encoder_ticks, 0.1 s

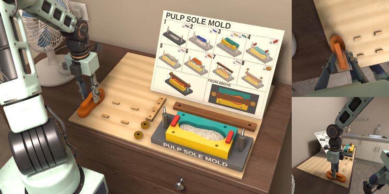R joints -48 36 -32 112 29 40 1, 446 174 54, 0 0 -100, -3 -100 0, 38. Torso joints 413. Base. Camera -317 -475 896, 65 36 -67, 42 -90 -8
1497,2452,1685,3327,2374,2503,2054,38,413,0,0,2048

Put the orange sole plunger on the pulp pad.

1497,2451,1685,3327,2374,2504,2054,0,413,0,0,2048
